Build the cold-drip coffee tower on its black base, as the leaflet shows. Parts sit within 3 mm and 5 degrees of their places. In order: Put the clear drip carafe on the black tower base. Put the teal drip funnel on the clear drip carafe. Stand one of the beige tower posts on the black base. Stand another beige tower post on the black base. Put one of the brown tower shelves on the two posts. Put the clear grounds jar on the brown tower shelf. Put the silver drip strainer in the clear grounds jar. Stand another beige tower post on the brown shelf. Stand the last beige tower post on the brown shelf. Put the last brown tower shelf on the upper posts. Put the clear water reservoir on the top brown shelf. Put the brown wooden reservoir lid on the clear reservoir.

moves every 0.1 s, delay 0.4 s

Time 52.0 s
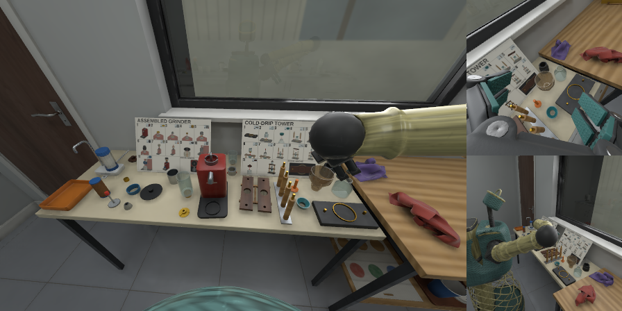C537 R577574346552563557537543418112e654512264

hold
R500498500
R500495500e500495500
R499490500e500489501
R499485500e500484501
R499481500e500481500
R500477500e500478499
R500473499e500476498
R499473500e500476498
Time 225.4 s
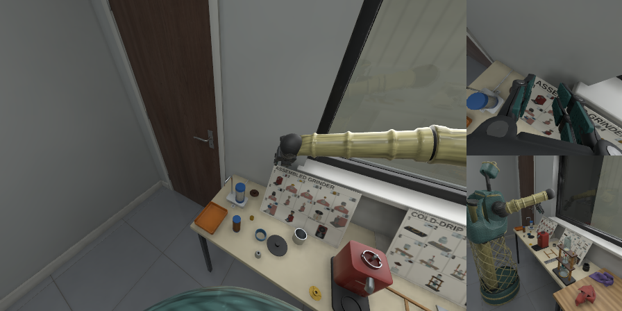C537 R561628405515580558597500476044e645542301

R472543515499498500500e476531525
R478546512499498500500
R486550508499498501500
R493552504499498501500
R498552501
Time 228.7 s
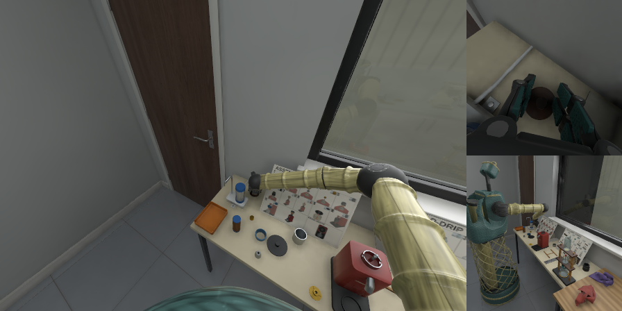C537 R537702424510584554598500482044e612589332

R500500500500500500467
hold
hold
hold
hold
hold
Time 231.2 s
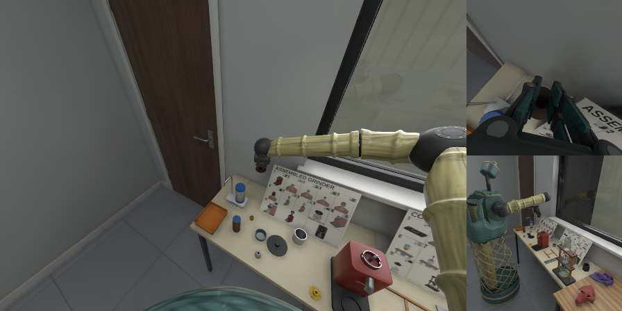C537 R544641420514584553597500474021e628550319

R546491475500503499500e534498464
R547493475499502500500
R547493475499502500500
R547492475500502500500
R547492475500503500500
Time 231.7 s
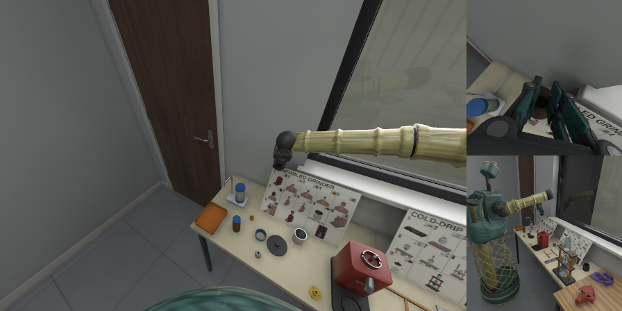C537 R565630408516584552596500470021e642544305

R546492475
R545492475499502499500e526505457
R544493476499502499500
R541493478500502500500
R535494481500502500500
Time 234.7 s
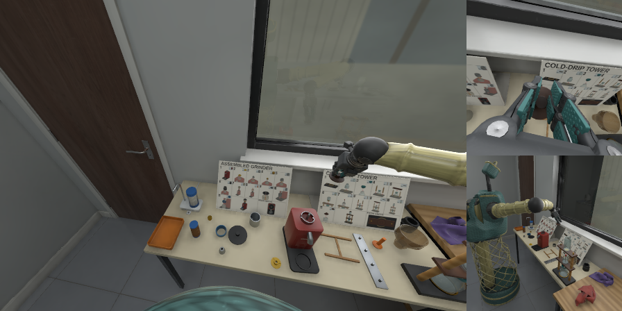C537 R619620378520584551593500463021e674548252

B500500442
B500500450
R498499501 B500500460
B500500471
B500500482
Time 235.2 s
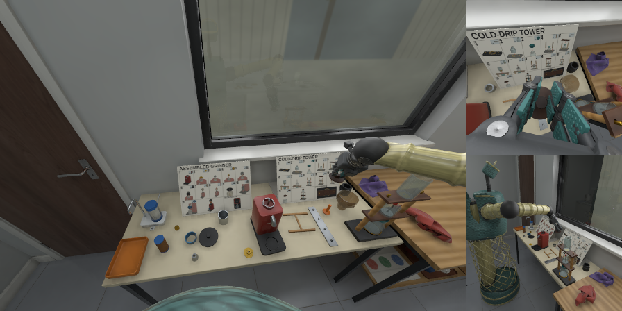C537 R619621378520584551593500463021e675548249

R498500501 B500500492
R497500502
hold
hold
hold
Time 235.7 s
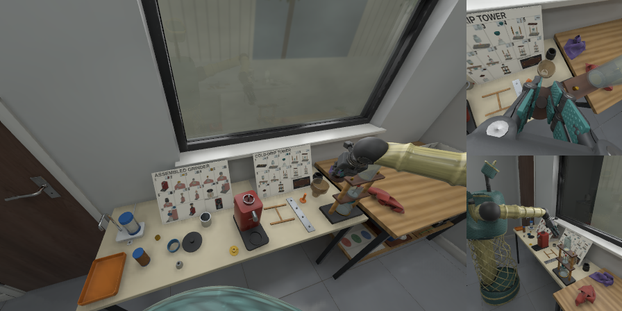C537 R619620378520584551593500463021e674548253

R504494501
R509488504500501500500
R512484505500502500500
R515481506500502500500
R521475509500503500500
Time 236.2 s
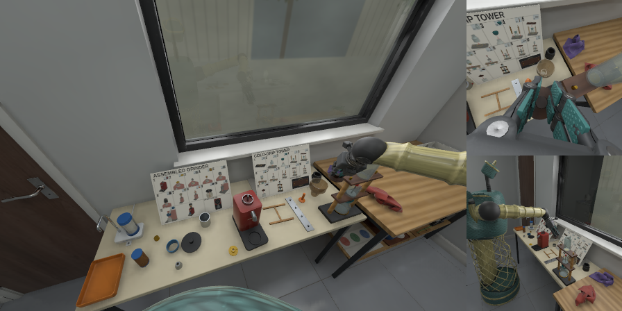C537 R619620379520584551593500463021e674547253

R529469512500504499500
R534468513500505499500
R538470514500505500500
R541475515500505500500
R543481517500505499500
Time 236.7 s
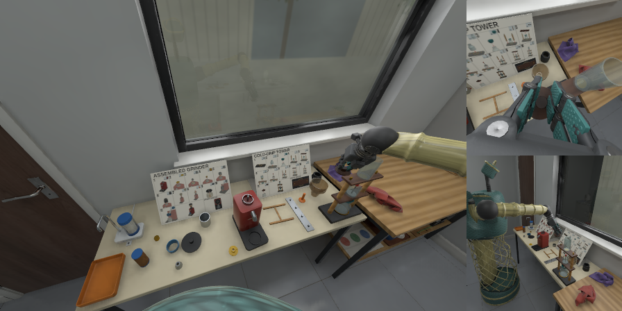C537 R627611382522584550591501460021e674545251

R542487517501505499500e500502503
R539492515501504499500
R532498512500503499500
R524503509500503499500
R513507505
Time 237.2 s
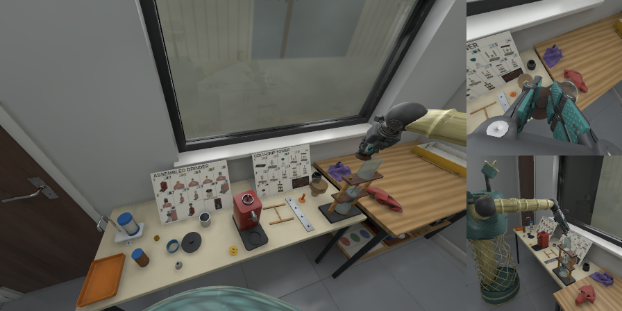C537 R650596391526584547587500451021e673542250

R504508502
R500505500
hold
hold
hold
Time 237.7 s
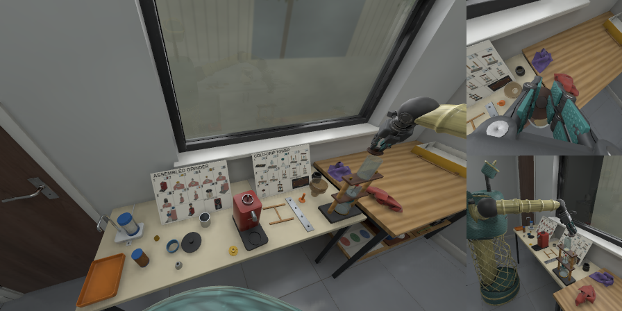C537 R664597395529584546585500447021e673543252

hold
hold
hold
R498499500
hold
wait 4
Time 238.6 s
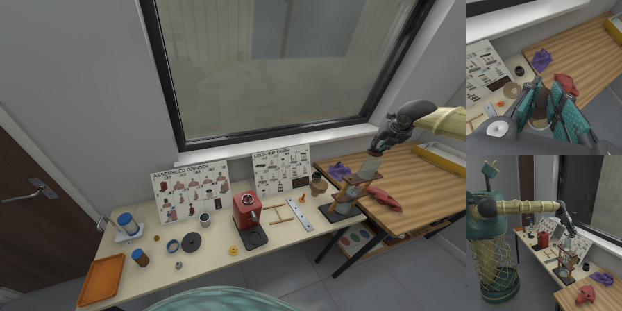C537 R664598396529584546585500447021e673543252

hold
R499499498
R498500496
R498500495
R498500494
R499500494500500501500
R499500495
R498499495
R497500494
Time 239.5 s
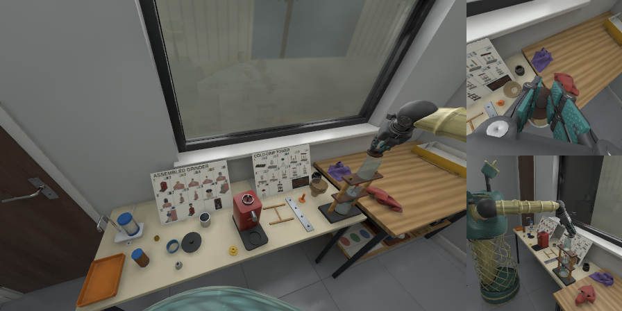C537 R663598394529584546585500447021e674544251

R498500494
R499500494
R499501496
R499503498
R499504500
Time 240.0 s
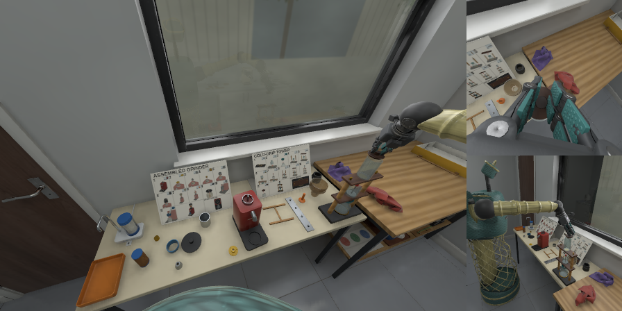C537 R663599391529584546585500447021e675544248

R499504500
R499504500
R499505499
R499505499
R499505500
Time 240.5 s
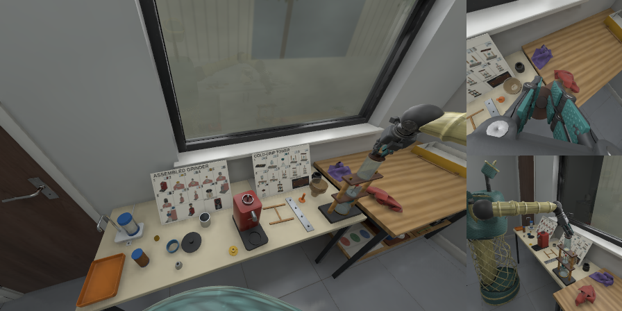C537 R663600389529584546585500447021e675545247

R499504500
R499499500
hold
hold
hold
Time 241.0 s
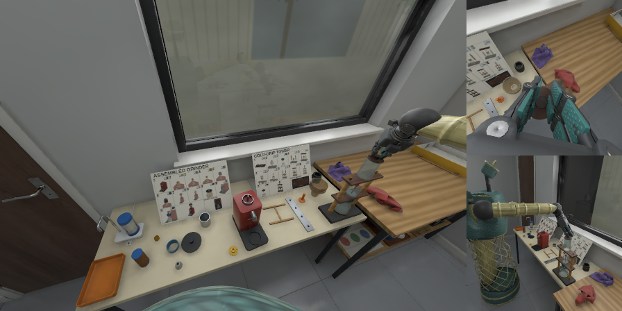C537 R663603389529584546585500447021e675546247

hold
hold
R499500500500500500519
hold
hold
hold
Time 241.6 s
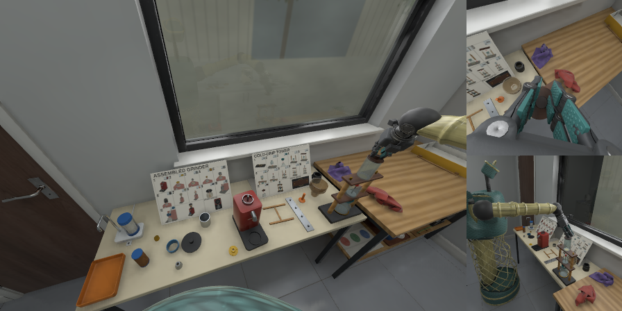C537 R663603389529584546585500447021e675546247

hold
hold
R497491497500500499540
R495481493
R492468489
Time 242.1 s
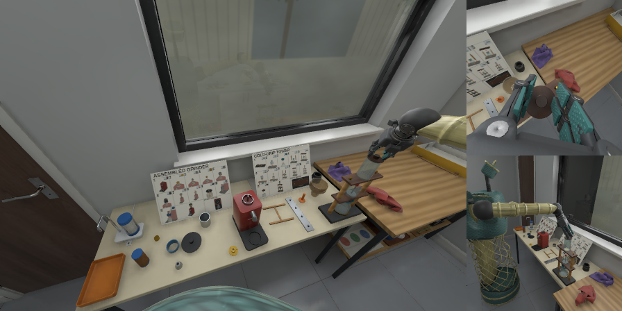C537 R663603389529584546585500447040e675546247

R490461485
R489458485
R490461485
R492467488
R493473490
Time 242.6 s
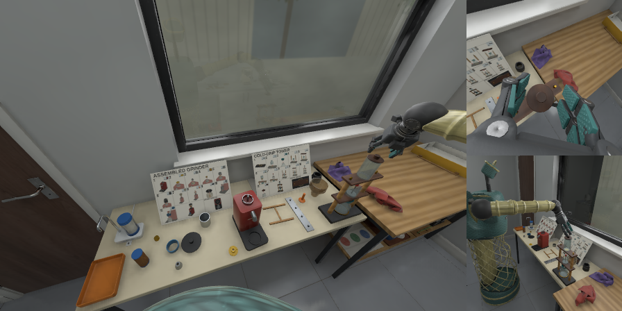C537 R661595387529584546585500447075e675543244

R495481493
R497488496
R498494498
hold
hold
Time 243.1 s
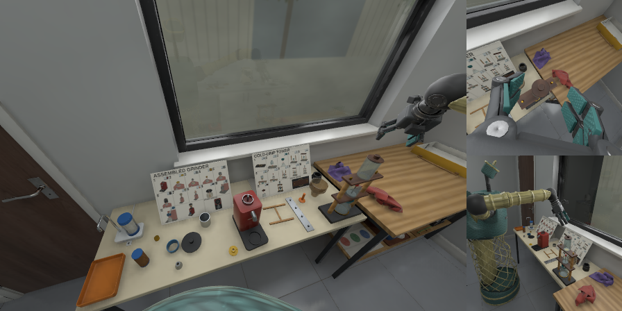C537 R657576380529584546585500447080e674538239

hold
hold
R499499500
hold
hold
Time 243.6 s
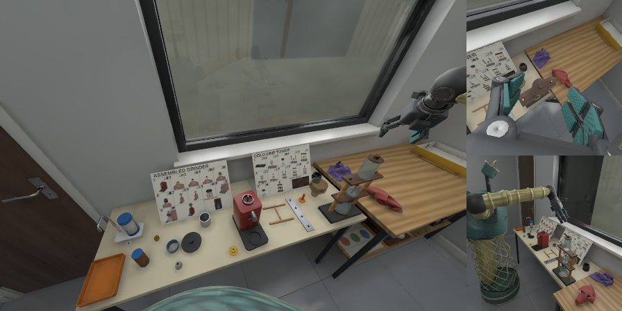C537 R656573378529584546585500447080e674537238

hold
hold
hold
hold
hold
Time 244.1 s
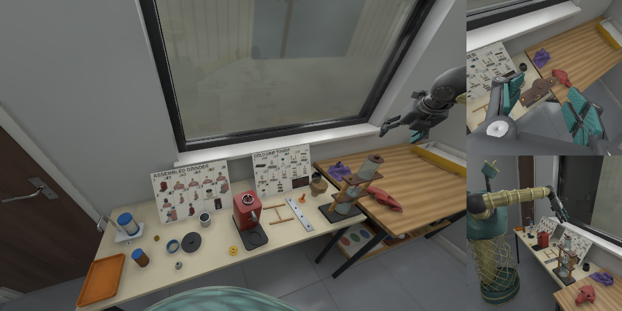C537 R656573378529584546585500447080e674536238

done
